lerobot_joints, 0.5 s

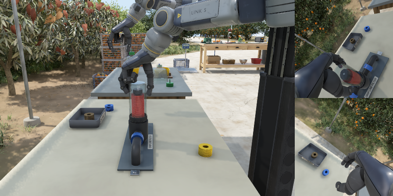R joints 76 96 -87 109 66 -70 59, 489 -348 297, -1 0 -100, 94 -35 -1, 50, tips 15 14 124, 24 79 125, 6 80 125, -10 40 66, -21 40 59. L joints 30 81 -96 92 68 -49 22, 513 6 189, 0 1 -100, -68 73 1, 64, tips 15 -8 124, 24 -86 126, 6 -87 126, -10 -40 66, -21 -40 59. Torso joints 690. Base. Camera 717 707 369, -31 -91 -27, -95 32 -1
{"right_j1.pos": 75.5, "right_j2.pos": 96.2, "right_j3.pos": -86.6, "right_j4.pos": 108.7, "right_j5.pos": 65.9, "right_j6.pos": -70.4, "right_j7.pos": 58.9, "right_grip.pos": 52, "right_thumb_x.pos": 14.6, "right_thumb_y.pos": 14.3, "right_thumb_z.pos": 123.9, "right_index_x.pos": 23.7, "right_index_y.pos": 79.1, "right_index_z.pos": 125.2, "right_middle_x.pos": 6.4, "right_middle_y.pos": 79.5, "right_middle_z.pos": 125.4, "right_ring_x.pos": -9.8, "right_ring_y.pos": 40.0, "right_ring_z.pos": 65.9, "right_little_x.pos": -21.2, "right_little_y.pos": 39.6, "right_little_z.pos": 59.1, "left_j1.pos": 29.8, "left_j2.pos": 81.1, "left_j3.pos": -96.5, "left_j4.pos": 92.2, "left_j5.pos": 67.5, "left_j6.pos": -49.1, "left_j7.pos": 21.7, "left_grip.pos": 66, "left_thumb_x.pos": 15.0, "left_thumb_y.pos": -7.6, "left_thumb_z.pos": 124.5, "left_index_x.pos": 23.8, "left_index_y.pos": -85.9, "left_index_z.pos": 125.6, "left_middle_x.pos": 6.2, "left_middle_y.pos": -86.6, "left_middle_z.pos": 125.7, "left_ring_x.pos": -9.7, "left_ring_y.pos": -40.2, "left_ring_z.pos": 65.8, "left_little_x.pos": -21.2, "left_little_y.pos": -39.8, "left_little_z.pos": 58.9, "t1.pos": 690.0, "forward.pos": 0.0, "left.pos": 0.0, "turn_left.pos": 0.0}

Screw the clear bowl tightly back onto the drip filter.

{"right_j1.pos": 75.5, "right_j2.pos": 96.1, "right_j3.pos": -86.7, "right_j4.pos": 108.7, "right_j5.pos": 65.8, "right_j6.pos": -70.3, "right_j7.pos": 58.9, "right_grip.pos": 52, "right_thumb_x.pos": 14.6, "right_thumb_y.pos": 14.3, "right_thumb_z.pos": 124.0, "right_index_x.pos": 23.7, "right_index_y.pos": 79.1, "right_index_z.pos": 125.2, "right_middle_x.pos": 6.4, "right_middle_y.pos": 79.6, "right_middle_z.pos": 125.4, "right_ring_x.pos": -9.8, "right_ring_y.pos": 39.9, "right_ring_z.pos": 65.8, "right_little_x.pos": -20.9, "right_little_y.pos": 39.6, "right_little_z.pos": 59.3, "left_j1.pos": 16.0, "left_j2.pos": 77.4, "left_j3.pos": -93.6, "left_j4.pos": 93.8, "left_j5.pos": 40.1, "left_j6.pos": -83.6, "left_j7.pos": 86.1, "left_grip.pos": 66, "left_thumb_x.pos": 14.9, "left_thumb_y.pos": -7.2, "left_thumb_z.pos": 124.5, "left_index_x.pos": 23.7, "left_index_y.pos": -85.7, "left_index_z.pos": 125.6, "left_middle_x.pos": 6.4, "left_middle_y.pos": -87.2, "left_middle_z.pos": 125.6, "left_ring_x.pos": -9.8, "left_ring_y.pos": -40.3, "left_ring_z.pos": 65.9, "left_little_x.pos": -21.3, "left_little_y.pos": -38.8, "left_little_z.pos": 59.7, "t1.pos": 690.7, "forward.pos": 0.0, "left.pos": 0.0, "turn_left.pos": 0.0}
